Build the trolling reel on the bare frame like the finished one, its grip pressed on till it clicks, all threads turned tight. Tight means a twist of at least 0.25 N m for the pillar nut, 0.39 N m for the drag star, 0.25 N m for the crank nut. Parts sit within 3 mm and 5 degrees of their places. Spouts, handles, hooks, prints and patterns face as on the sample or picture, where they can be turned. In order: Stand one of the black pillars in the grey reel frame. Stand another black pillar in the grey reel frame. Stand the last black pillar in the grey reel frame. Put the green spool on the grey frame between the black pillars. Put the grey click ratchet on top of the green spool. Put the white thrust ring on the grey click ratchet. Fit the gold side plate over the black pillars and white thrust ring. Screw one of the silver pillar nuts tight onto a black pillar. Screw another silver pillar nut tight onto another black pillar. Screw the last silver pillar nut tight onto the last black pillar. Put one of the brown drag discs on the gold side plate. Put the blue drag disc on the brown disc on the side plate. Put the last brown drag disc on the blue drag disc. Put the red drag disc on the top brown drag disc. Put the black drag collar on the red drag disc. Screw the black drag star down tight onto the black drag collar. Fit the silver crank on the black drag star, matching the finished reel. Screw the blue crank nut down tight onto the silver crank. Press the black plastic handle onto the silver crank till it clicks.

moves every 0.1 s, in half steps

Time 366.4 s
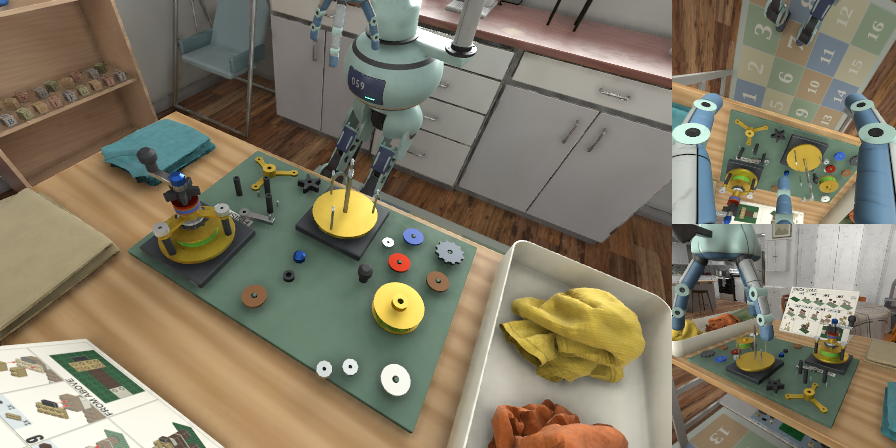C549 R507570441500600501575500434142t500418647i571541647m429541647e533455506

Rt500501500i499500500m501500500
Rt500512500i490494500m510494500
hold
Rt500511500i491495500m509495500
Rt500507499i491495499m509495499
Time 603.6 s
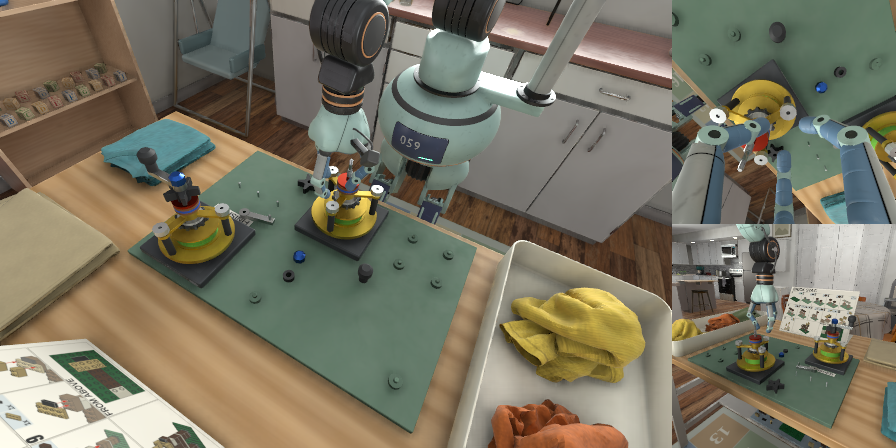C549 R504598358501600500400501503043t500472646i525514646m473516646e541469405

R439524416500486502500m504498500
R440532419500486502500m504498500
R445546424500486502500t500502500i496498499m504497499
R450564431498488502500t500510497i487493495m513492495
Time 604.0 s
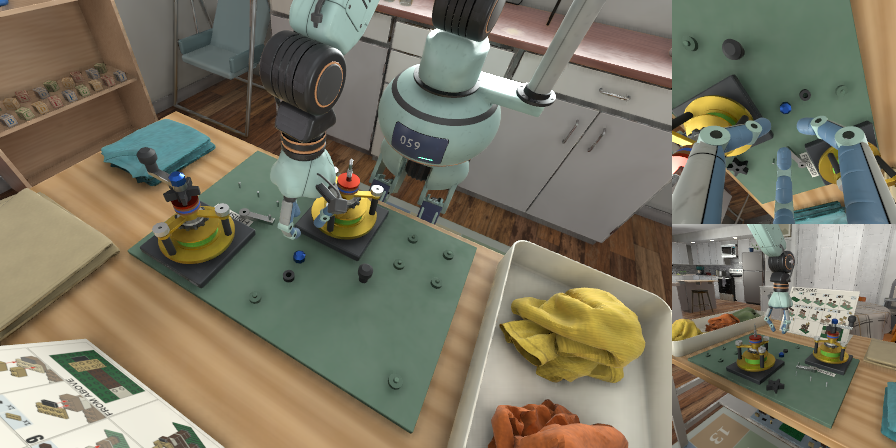C549 R492607341500600501400501493035t500475646i521512646m477513646e532483393

R463576447498492502500t500503499i496498498m504497498
R476584468498496502500t500498501i503502501m498501501
R489572485498498502500
R497552495
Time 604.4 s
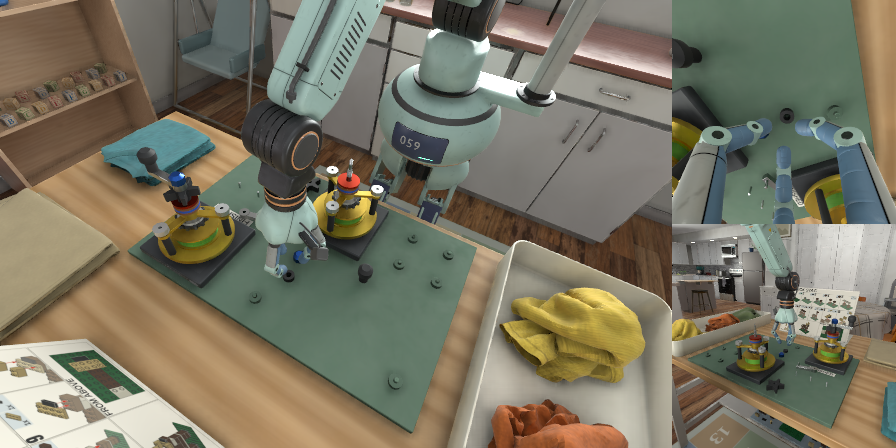C549 R487623335500600500401500490034t500475646i521512646m479512646e525498384

R500528498
hold
hold
hold
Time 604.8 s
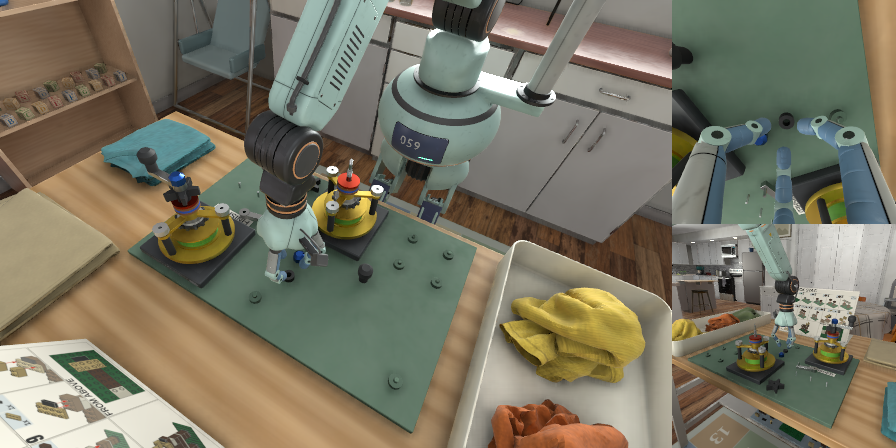C549 R487625335500600500401500490036t500474647i522513646m478513646e524500383

R500506500
R498514498
R499524496
R501528496t500505500i497498500m504498500
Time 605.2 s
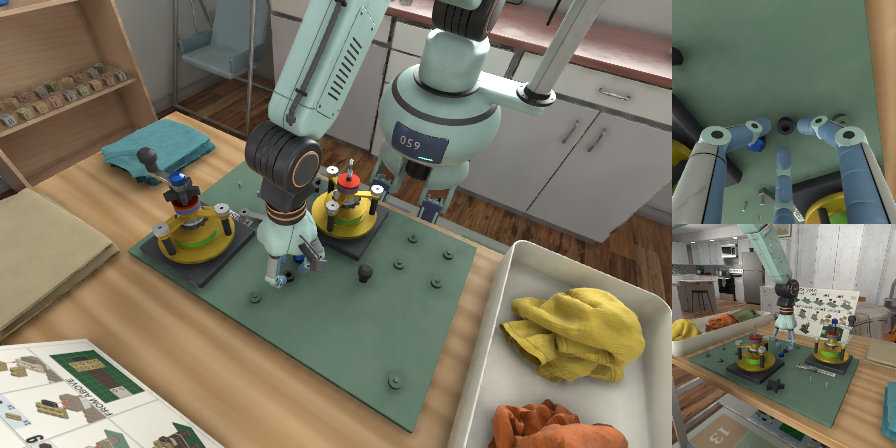C549 R487629334500600500401500490036t500474647i522513646m478513646e524503382

R500524498
R500518500t500505500
Rt500505500i497498500m504498500
Rt500505500i497498500m504498500
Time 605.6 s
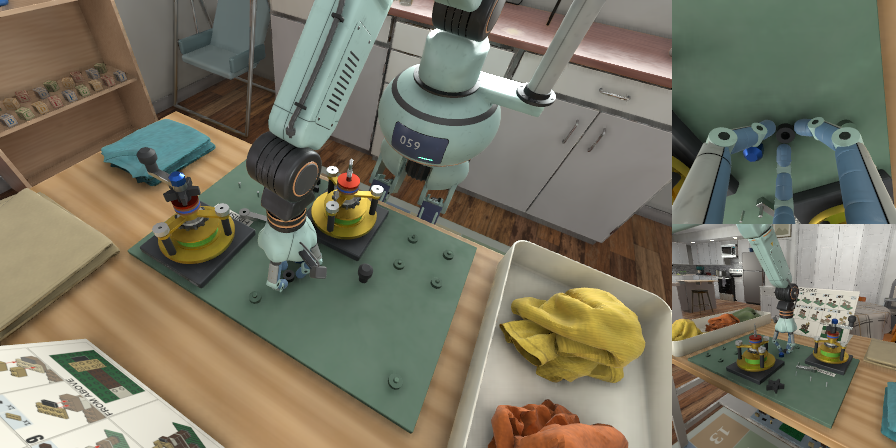C549 R487632334500600500401500490025t500481647i519511646m482510646e523505381

Rt500505500i497498500
Rt500505500i497498500m504498500
Rt500505500i497498500m504498500
Rt500500499i501500500m501499500
Rt500504498i495497498m504497498
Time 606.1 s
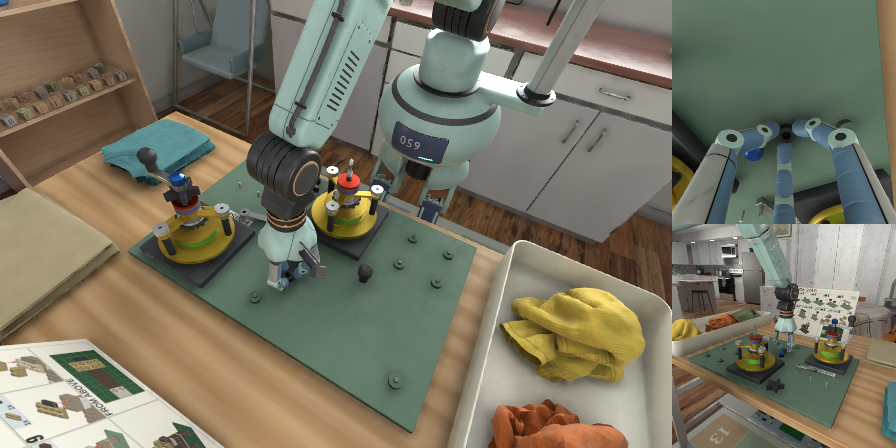C549 R487632334500600500401500490019t500485647i517510647m485509647e523505381

Rt500508496i490494495m509494495
R500498500t500510496i488493494m511493494
R500488500m511494494
R502474502t500508496
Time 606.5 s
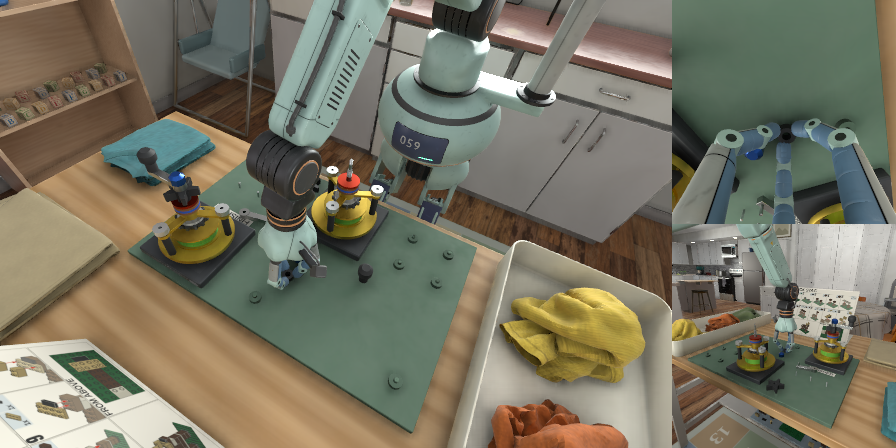C549 R487631334500600500401500490017t500486646i516509646m486508646e523504381

R503450505i488493494m511494494
R508428512
R519416527
R530416542t500509495i487493493m512494493
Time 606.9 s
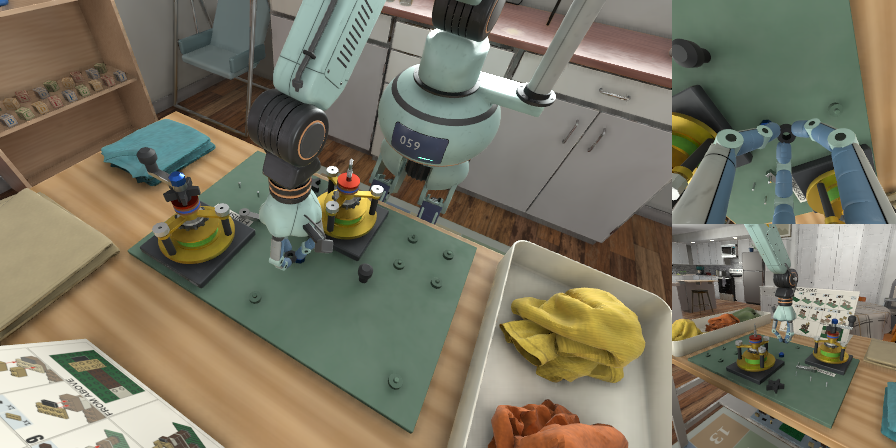C549 R489617337500600499401499490017t500486646i516509646m486508646e527493387

R538426552
R542432559
R545436563
R547436566
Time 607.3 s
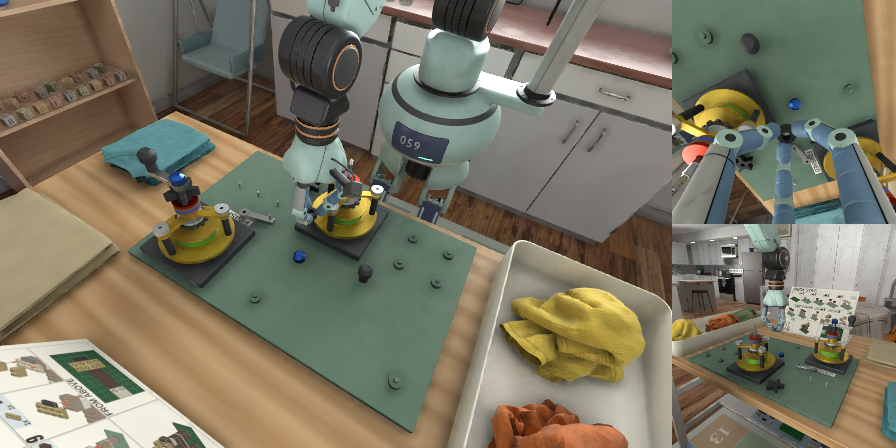C549 R498601349499600499401499490016t500487646i516509646m486508645e536476398

R549436566
R547438564
R546440562
R541448556
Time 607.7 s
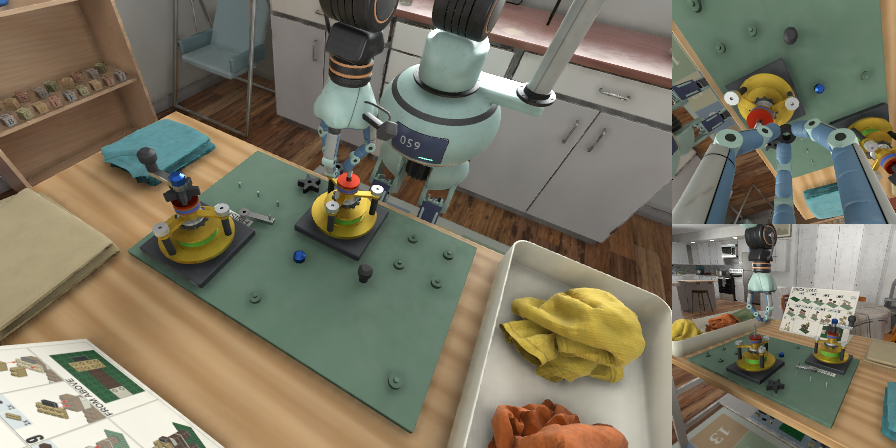C549 R507589362499600499401499490016t500487646i516509646m486508645e547463413

R531464546
R522484532
R511504515
R503516503
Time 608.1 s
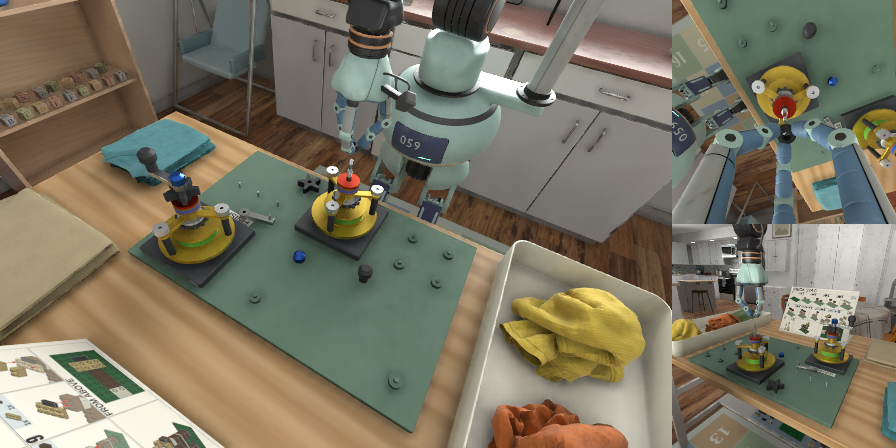C549 R513583371500600499401500490016t500487646i516509646m486508645e552459420

R500514500
hold
R500500500
Rt500509496i486493493m513495494
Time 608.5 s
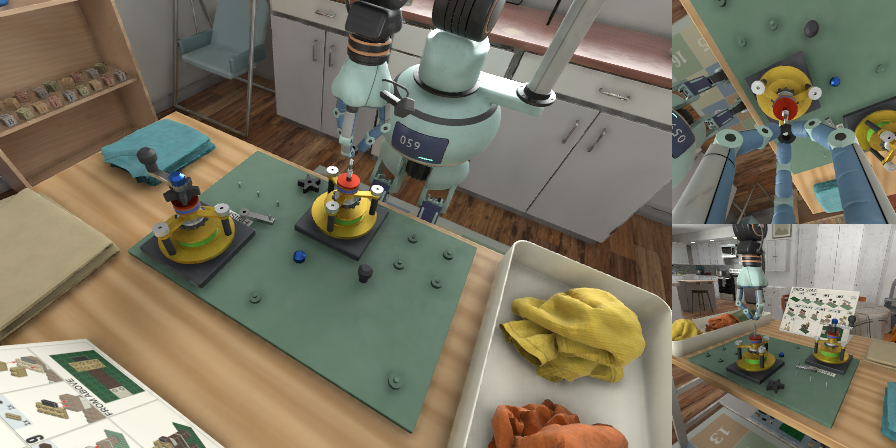C549 R513585371500600500401500490016t500487646i516509646m486508645e551460419

hold
hold
R500508498
R500518498498500502500
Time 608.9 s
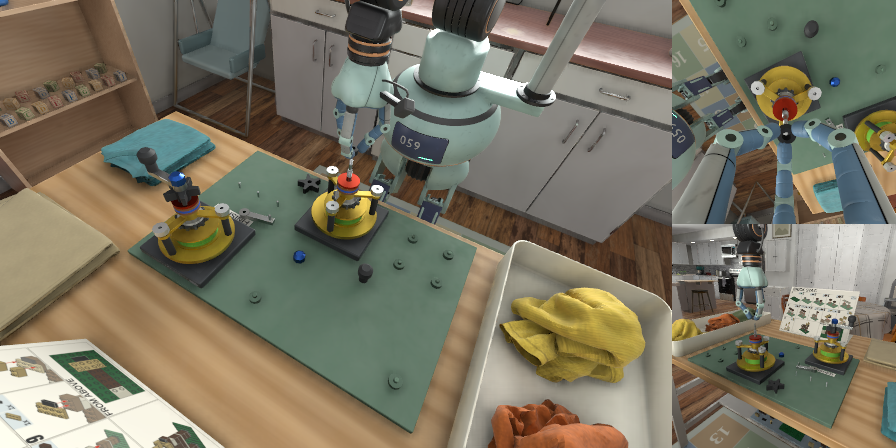C549 R513585371500600500401500490016t500487646i516509646m486509646e551460419

R502528498496500501500
R502534500
R500532500
R500528500
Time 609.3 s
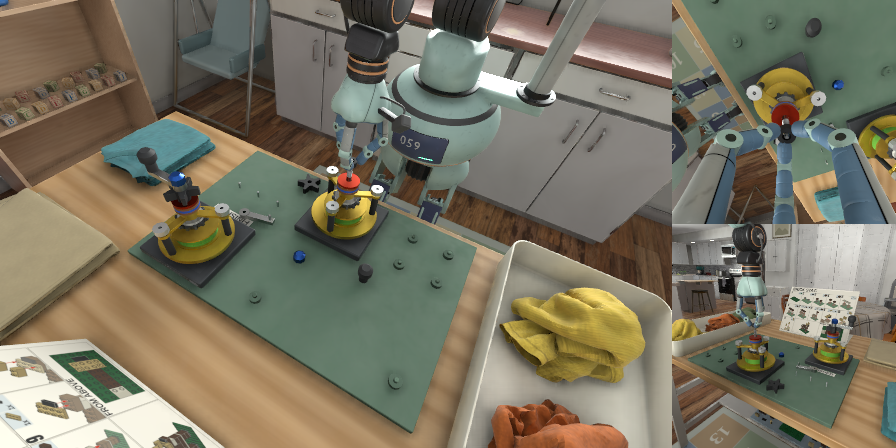C549 R514592371499600498401499490016t500487646i516509646m486509646e548462415

R500522500
R500518500
R500522500
R500528500
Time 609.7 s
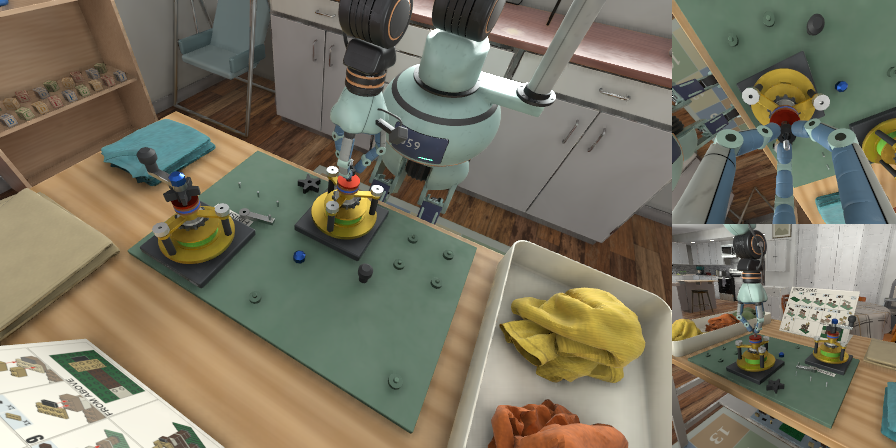C549 R514597371499600498401499490016t500487646i516509646m486509646e546464412

R500524500
R500516500
hold
R500502500
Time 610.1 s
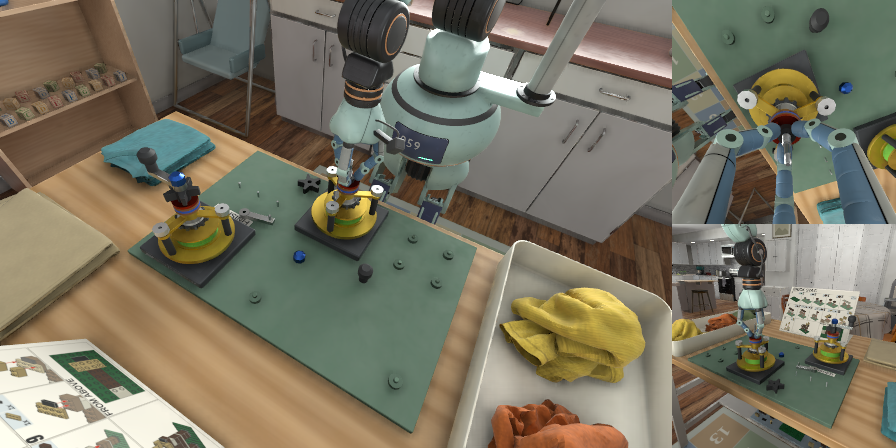C549 R514601371499600498401499490016t500487646i516509646m486509646e544466410

hold
hold
Rt500506497i489494494m510495495
Rt500502499i496498498m503498498
Rt500499500i501501500m499501500
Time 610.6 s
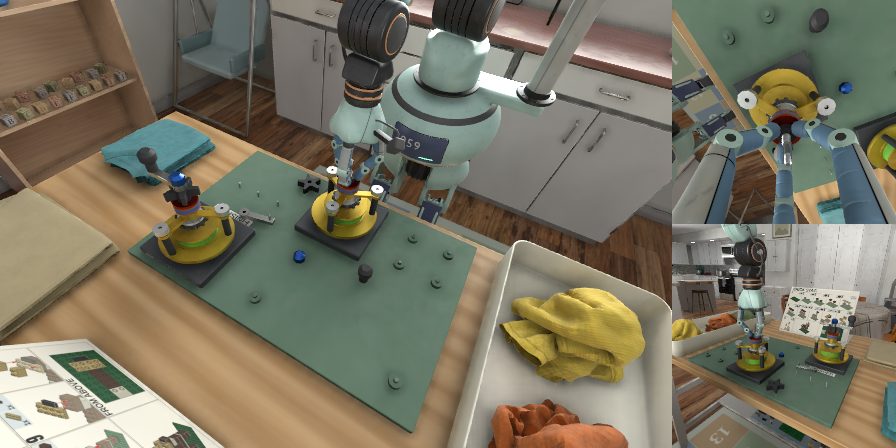C549 R514601371499600498401499490017t500486646i516509646m486509646e544465410

Rt500497500i503502500m497502500
Rt500495500i504502500m496503500
Rt500490500i506503500m493504500
Rt500490501i504502501m494503501
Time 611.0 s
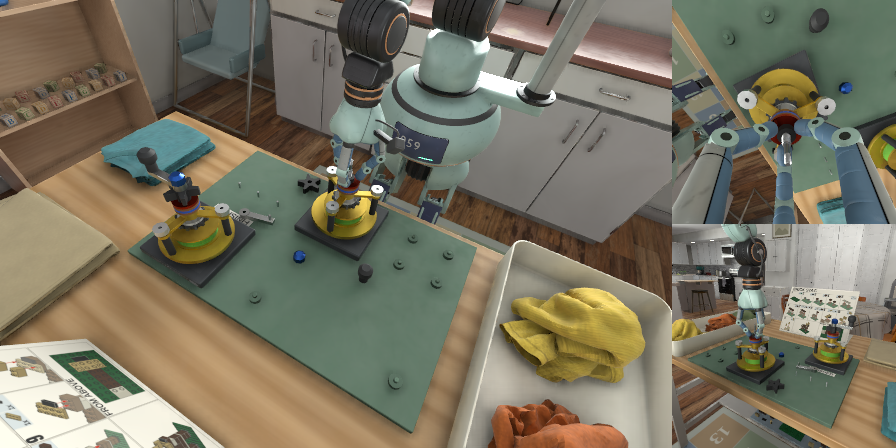C549 R514601371499600498401499490026t500481646i520512646m482511646e544465410

Rt500491501i501500501m496501501
Rt500498500m499500500
Ri499499500m500499500
Rt500502500
hold
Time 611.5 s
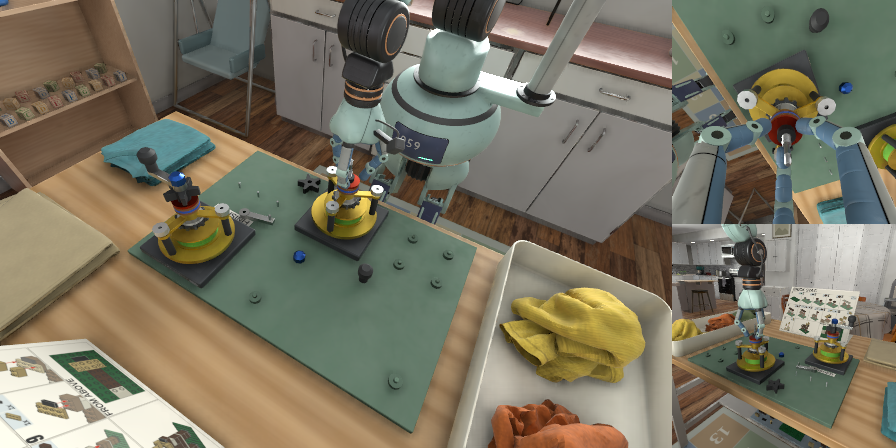C549 R514601371499600498401499490034t500475646i521512647m478512646e544466410

R500498500
R500488500
R500474502
R499452504500498500500
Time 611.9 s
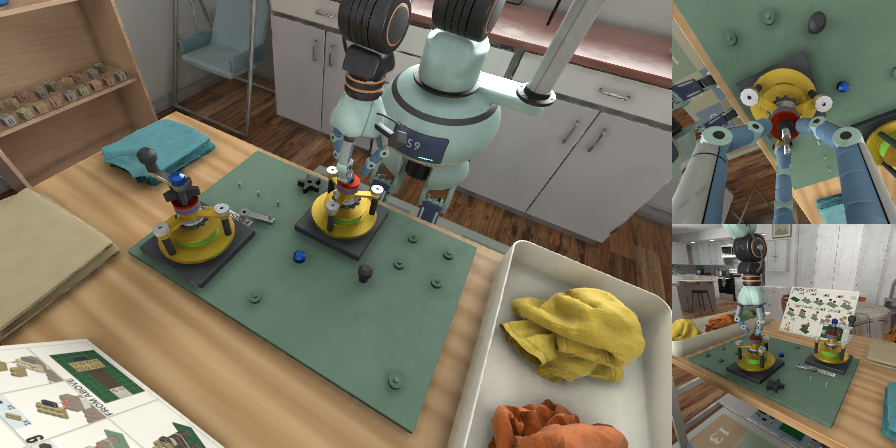C549 R514597371499600498401499490033t500476647i521512647m478512646e546464412

R497434505
R490436516500494500500
R481454531502488500500t500494500i505503500m495503500
R469484546502480500500t500487500i511507500m490507500
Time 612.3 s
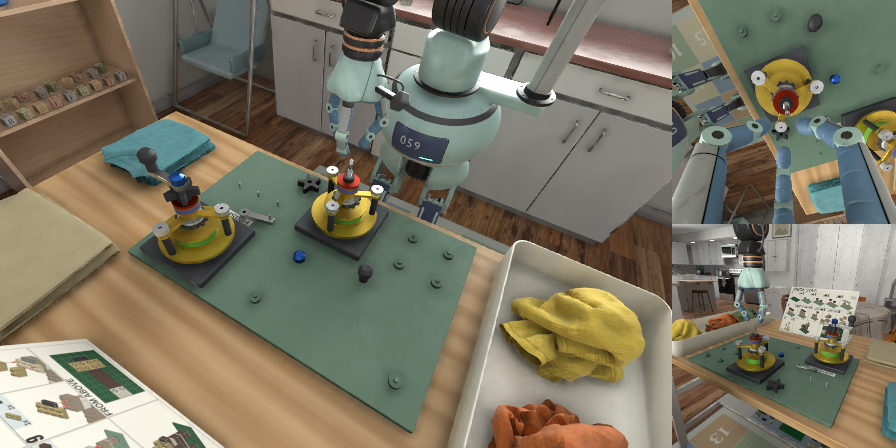C549 R511585374499600498401499485035t500475647i522512647m478512646e551459421

R462516559502476500500m490506500
R459542563502474500500
R457558562502474500500
R462568559504476501500
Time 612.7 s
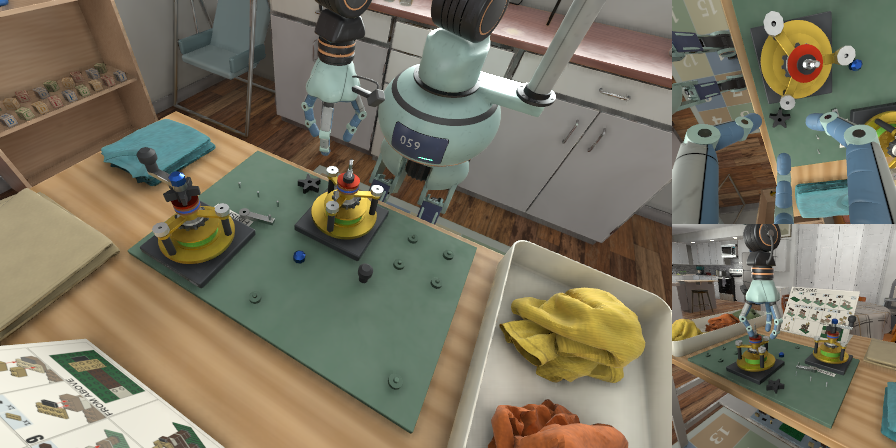C549 R502595389500600499407499464058t500463647i532519647m468518646e545461421

R465576556504478501500
R471584547502480500500
R478588536500484500500
R485586523500490500500
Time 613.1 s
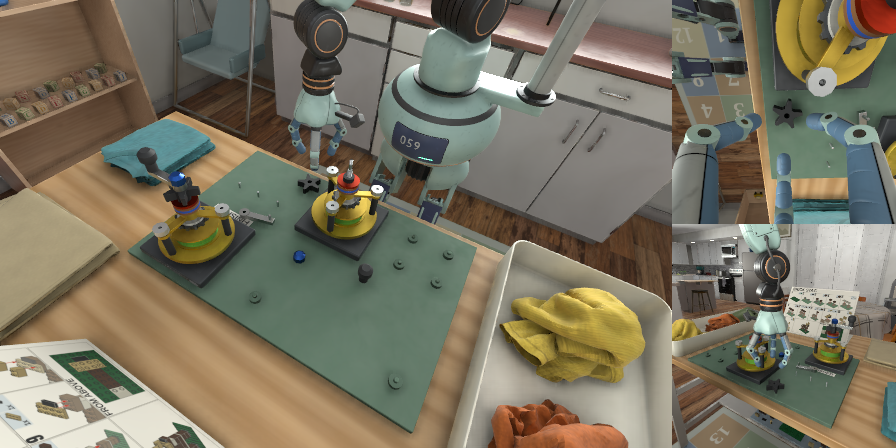C549 R496613399501600500412501452058t500463647i532519647m468518646e530470416

R492576510
R497554503502498502500
R500534502
R502516500
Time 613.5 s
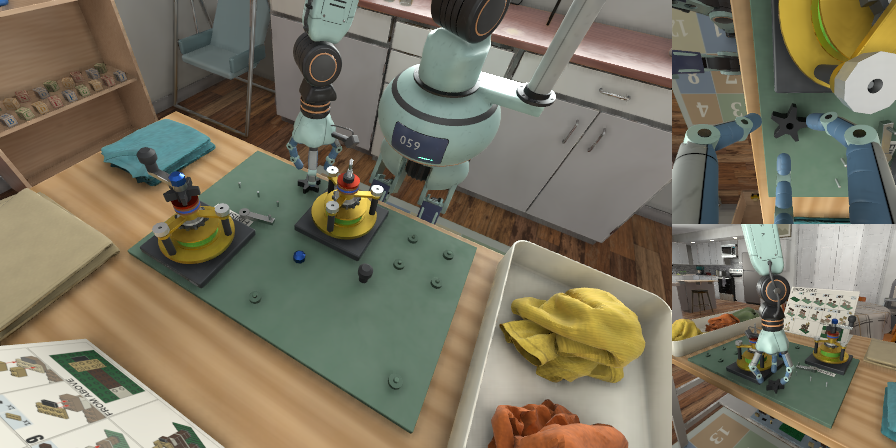C549 R495624400500600500413500451058t500463647i532519647m468518646e521478411

hold
hold
hold
R498506500
R498516500
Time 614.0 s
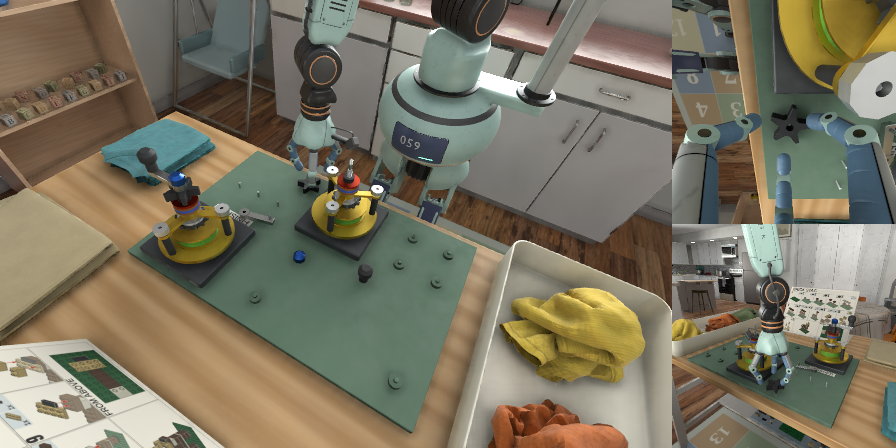C549 R495625400500600500413500450058t500463647i532519647m468518646e520479410

R498528500
R498532500t500505500i495497500m504498500
R498528500
R500518498t500505500m504498500
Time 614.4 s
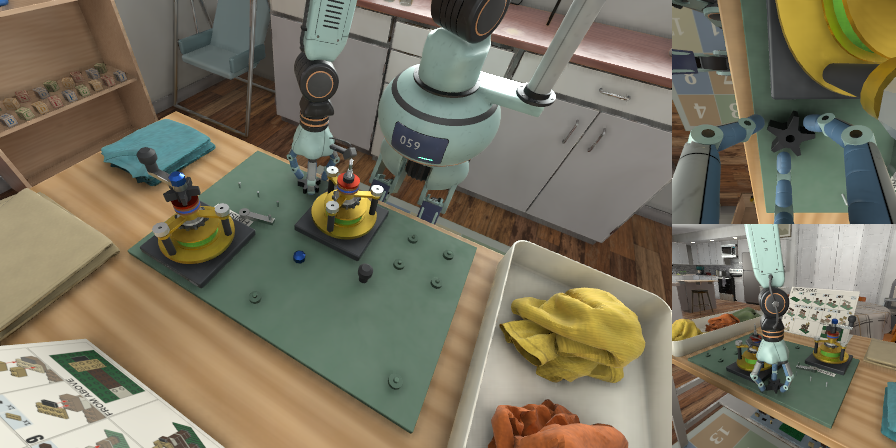C549 R495631400500600500413500451051t500467647i528517647m471517646e516484408

R500508500t500505500i495497500m504498500
R500502500t500505500i495497500m504498500
Rt500505500m504498500
Rt500505500i495497500m504498500
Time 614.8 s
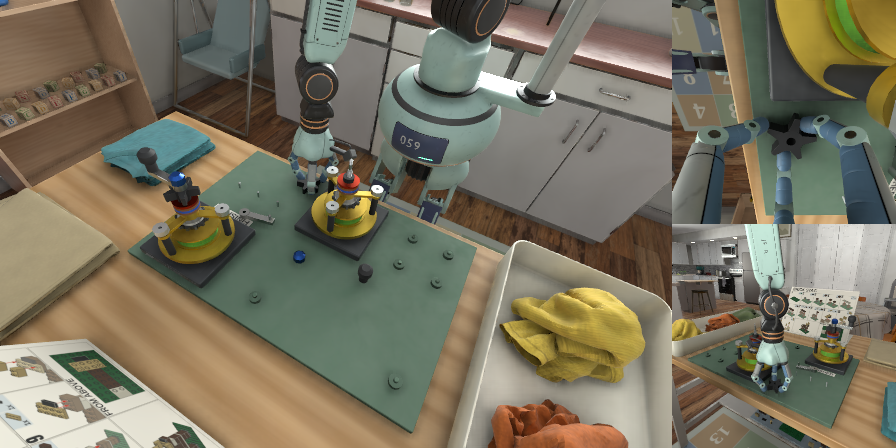C549 R495632400500600500413500451041t500472647i524514647m475515646e515484407

Rt500505500i495497500m504498500
Rt500502500m504498500
Ri497498499m500499500
Rt500506497i491495496m506496497
R500500502t500512495i485491493m512492494
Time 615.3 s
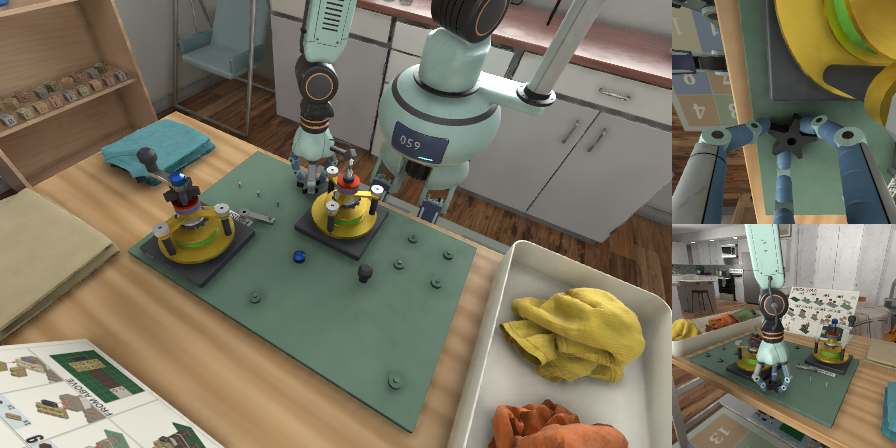C549 R495632400500600500413500451037t500474647i523514647m477513647e516484407

R500490500t500515494i482489491m516490492
R500474500i484489492
R502450500
R502428498500498500500m514492494
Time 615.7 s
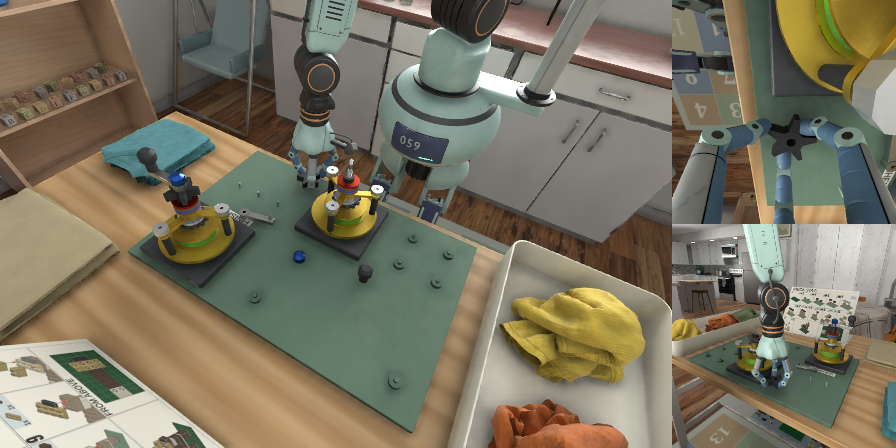C549 R495628400500600500413500451034t500475646i521513646m478513646e519480410

R506414493500490500500
R509406486500484500500
R518404475500474498500
R524410466500464498500
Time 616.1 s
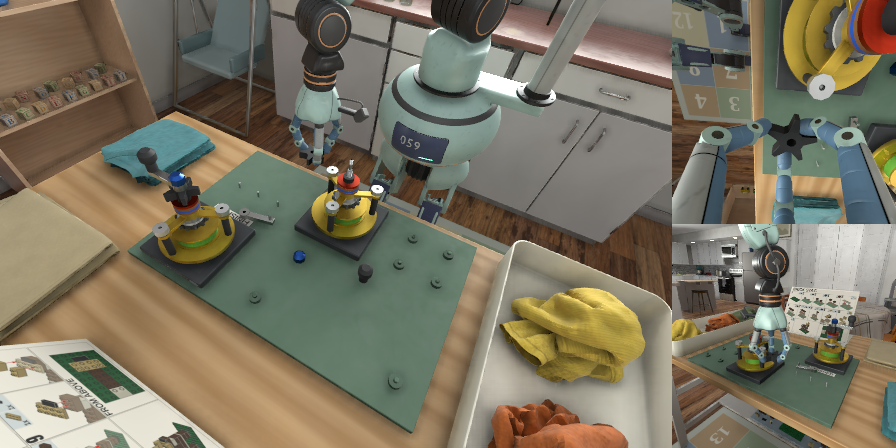C549 R497606396500600500420500440034t500475646i521513646m479513646e534467417

R529416455500450500500
R535426446500440500500
R540434441502434498500i486488493m514491494
R541438437500434500500
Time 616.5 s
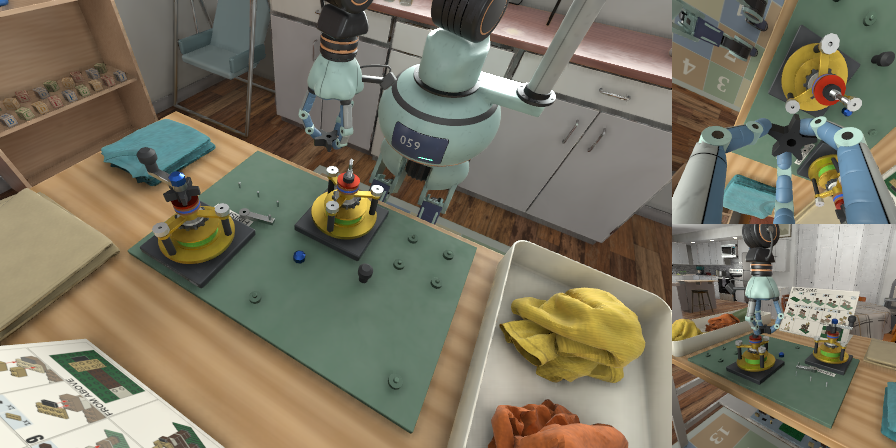C549 R504589385500600500452500412034t500475646i521513646m479513646e548460422

R540446439500436500500
R536460449500442498500
R527486461500458498500
R517504471498472500500
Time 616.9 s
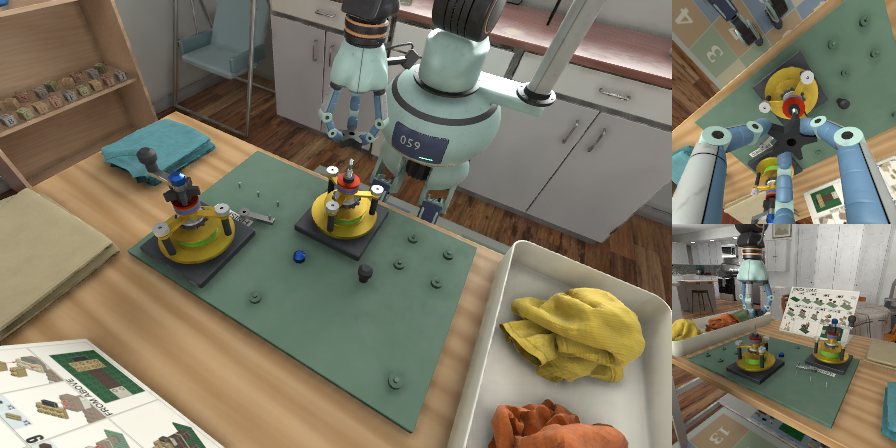C549 R512581374500600501493501400034t500475646i522513646m479513646e553458423

R507518485498484500500
R503522497m513490494
R500516502
hold
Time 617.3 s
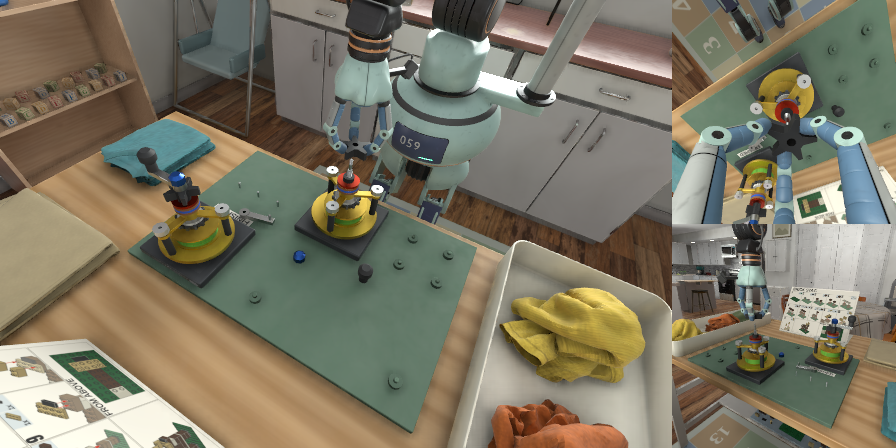C549 R513584372500600500500500400034t500475646i522513646m479513646e552459420

hold
hold
hold
R498508500500502498500
R496518501501502496500
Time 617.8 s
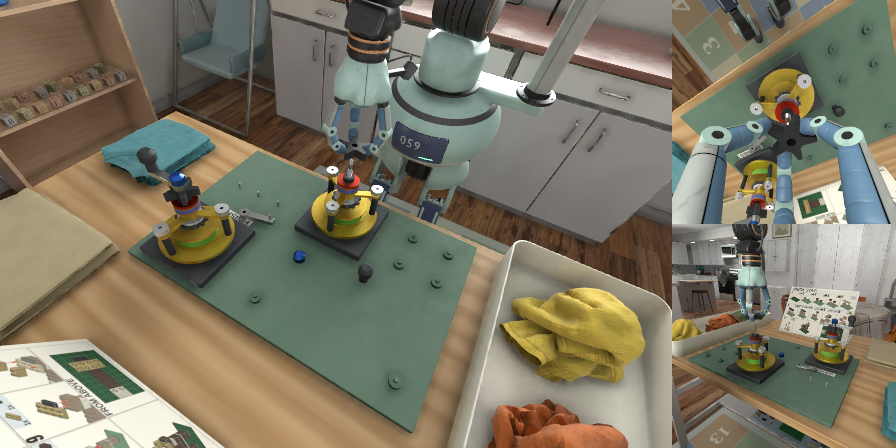C549 R513585372500600500500500400034t500475646i522513646m479513646e551460420

R496528501
R498534500
R500534500
R500528500
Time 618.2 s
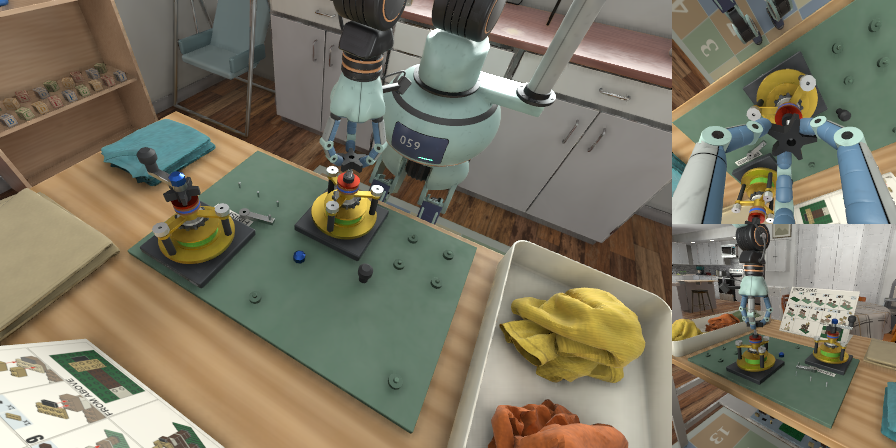C549 R513592372502600500499500400034t500475646i522513646m479513646e547462415

R500522500i486487493m512489494
R500516500
R500514500
R500512500
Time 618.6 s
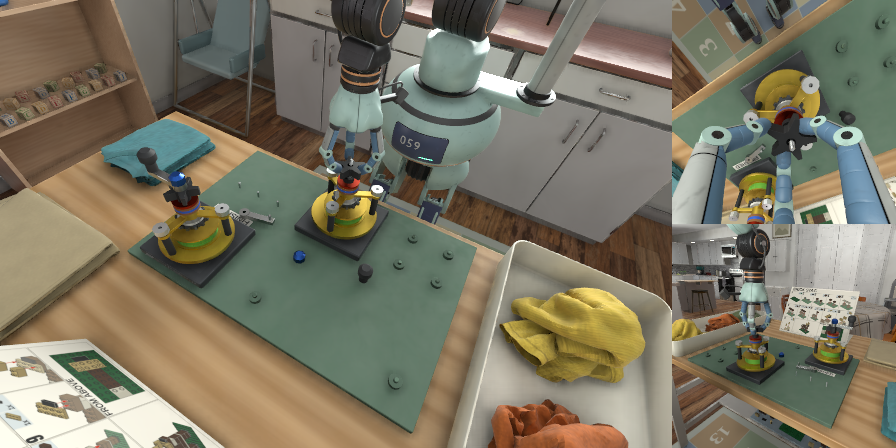C549 R513596373502600500499500400034t500475647i522512646m478512646e546464413

R500508500
hold
hold
R502502498500530500500t500507498i493494497m506495498
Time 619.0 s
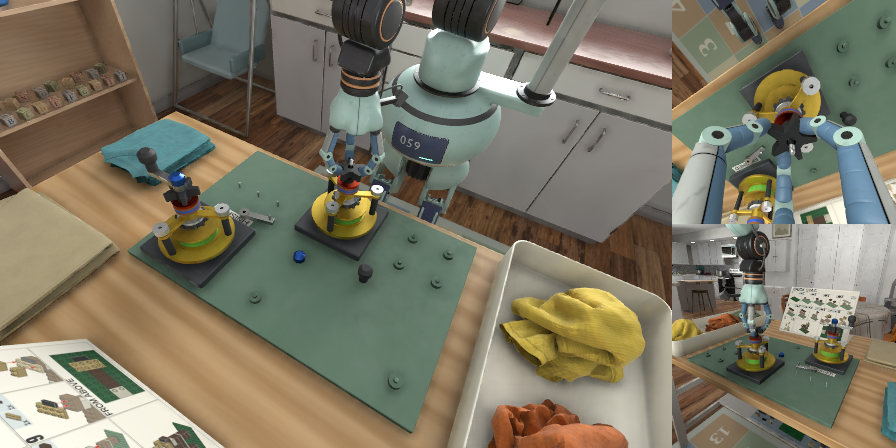C549 R513597372502600500496500400034t500475647i522512647m479512646e545464412

R505502497500558502500t500499500i499500500m501500500
R505502497499568504500i500501500m499500500
R505502497500566502500i501501500
R500502500497542497500t500499500i502502500m498501500
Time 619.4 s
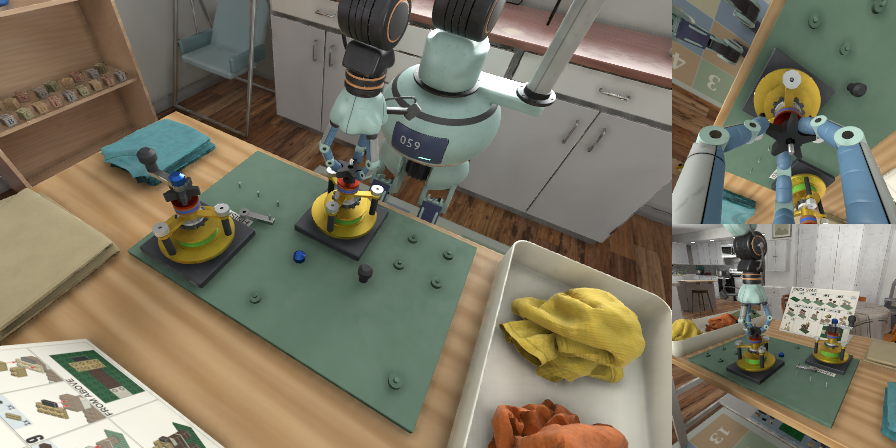C549 R514597372500600500452500412038t500472647i523513647m477513646e546464413

R495502505493516494500t500497500i504503500m496502500
R492504506491504494500t500483499i514508500m484509500
R494504507491500496500t500483499i514509499m486508500
R496502507493500496500t500489499i513508499
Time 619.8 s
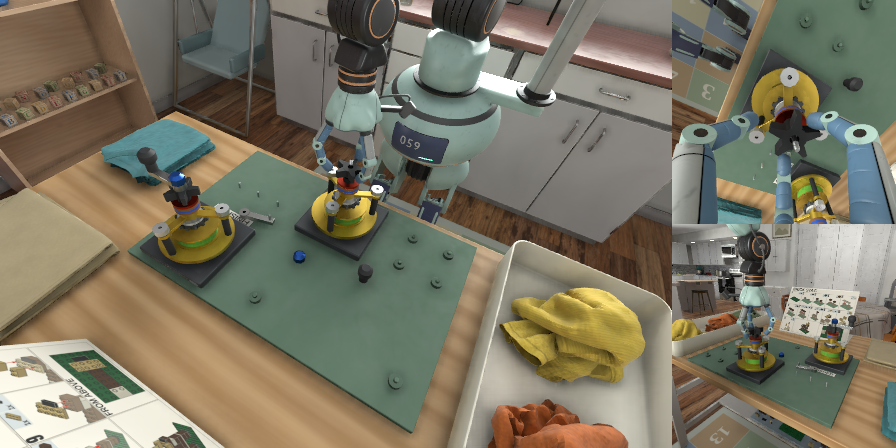C549 R512597373504600494449496414067t500457646i535520647m465520646e545464414

R497502505493500496500i505503499m496502500
R497502505493500496500t500501500i501501500
R496502507493500496500
R496502507491500496500
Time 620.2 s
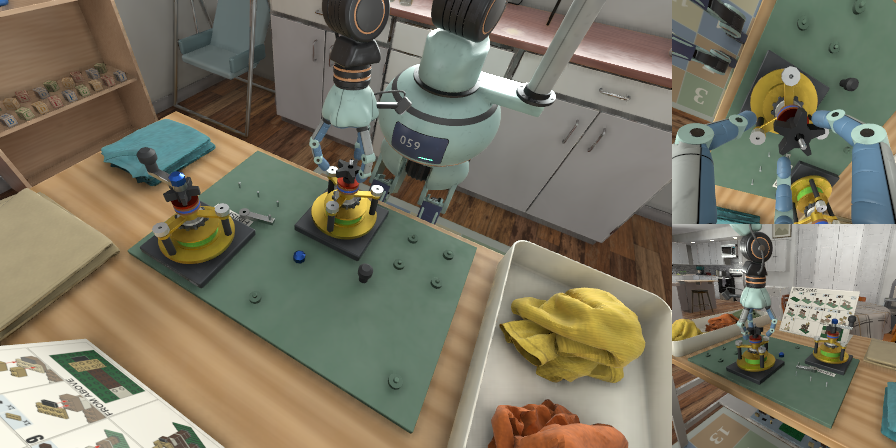C549 R512598374506599489449494414071t500457646i538522646m463521646e544463415

R497504505491500494500
R497504505493500494500
R497504505493500496500
hold
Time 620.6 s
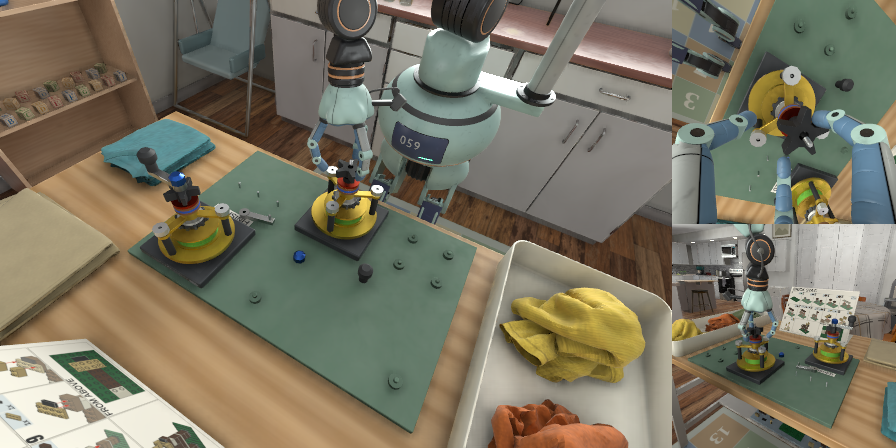C549 R511599376510598482448490415071t500457646i538522646m463521646e542464416

R500500502498500500500i499499500
R500500500
hold
R498500500i498499500
R493500494
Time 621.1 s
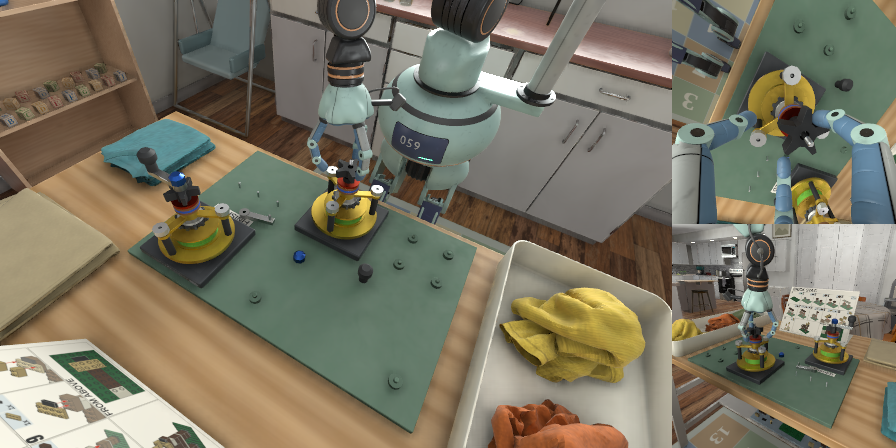C549 R511599376510598482449490415071t500457646i538522646m463521646e541464417

R488500491500498500500
R477500491500496500500i497500500
R467500493500496500500
R462502504500496500500i496503500
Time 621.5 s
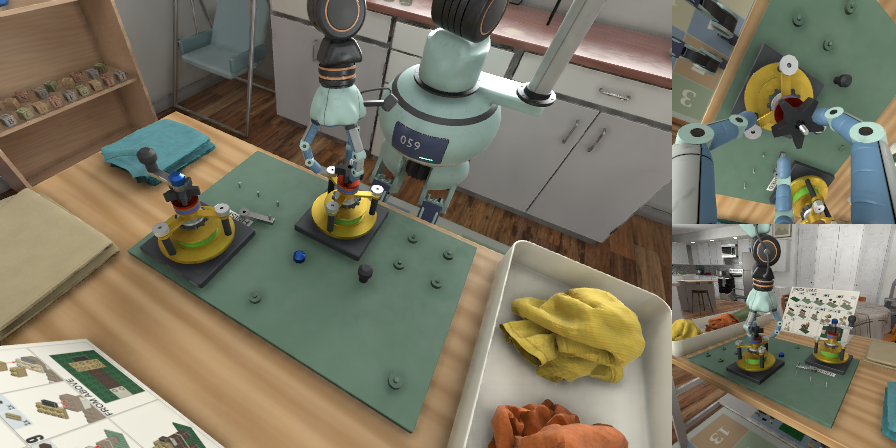C549 R507599374511598482451490414071t500457646i540518647m463521646e539465415

R460500515i495503500
R467500529500496500500i494503500
R479500540i492502500
R499502543500496500500
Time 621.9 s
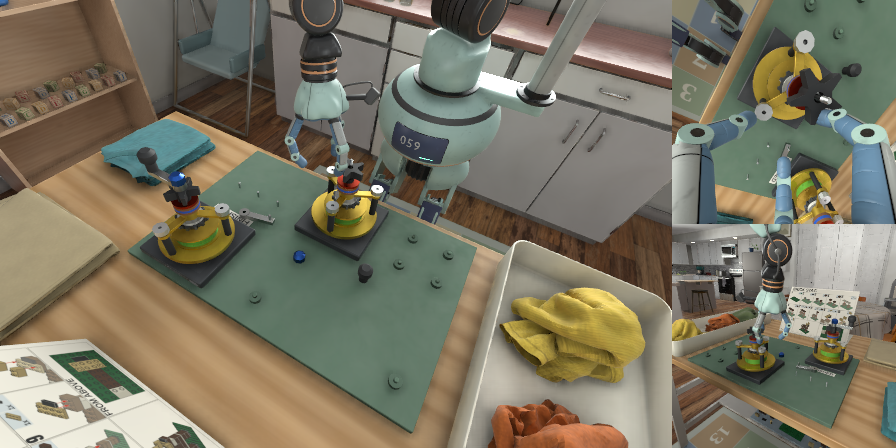C549 R501599379512598482453490412072t500457646i540524647m463521646e536466417

R514502540500494500500i493498499
R528500531502494500500i493496499
R537500517502494500500i494495499
R543502499500494500500i498493499
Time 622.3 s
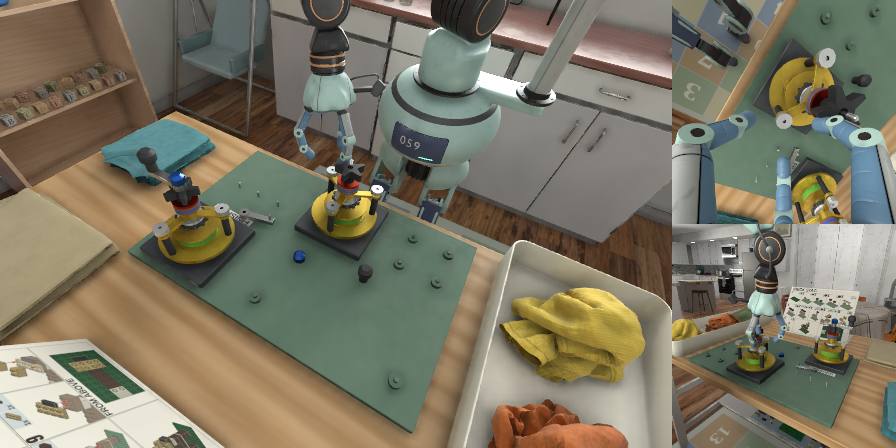C549 R506599386512598483457490410068t500457646i530526646m463521646e538464420

R540502485500494500500i502494500
R531502470i506495501
R520502457500494500500i508499501
R502502453500494500500i510502502
